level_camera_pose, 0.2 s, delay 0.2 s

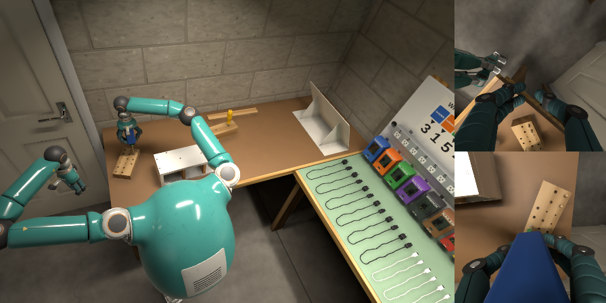R -364 1060 910, 1 100 1, -94 1 -35, 35, tips 0 -26 145, 12 25 146, -12 27 146. L -525 1057 601, -1 100 1, -89 -1 46, 14, tips 0 16 146, 12 -15 147, -12 -15 147. Base. Camera 1234, 9 77 64, 99 -12 0
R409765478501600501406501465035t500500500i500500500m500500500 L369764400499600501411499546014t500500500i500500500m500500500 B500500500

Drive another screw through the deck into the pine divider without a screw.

R409765477501600501406501465021t500535483i500472489m500470488 Lm500501500
